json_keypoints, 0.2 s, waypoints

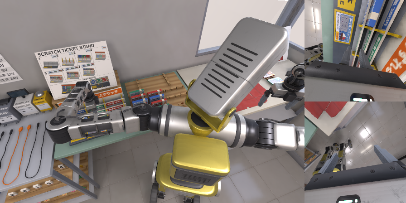R 286 -373 276, 0 0 -100, 0 -100 0, 110. L 191 578 128, 0 0 -100, 86 51 0, 25. Base. Camera -286 97 852, 64 16 -75, 20 -98 -3
{"right": {"points": [285.6, -372.7, 396.5, 285.5, -307.8, 276.4, 285.5, -437.8, 276.5]}, "left": {"points": [190.6, 577.1, 248.2, 210.1, 589.4, 128.3, 171.2, 566.1, 128.2]}, "base": [0.0, 0.0, 0.000]}

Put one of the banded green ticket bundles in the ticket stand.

{"right": {"points": [285.6, -372.7, 396.7, 285.6, -307.7, 276.7, 285.6, -437.7, 276.7]}, "left": {"points": [208.7, 525.0, 245.2, 229.1, 536.2, 125.3, 189.9, 513.2, 125.1]}, "base": [0.3, 0.0, 0.000]}
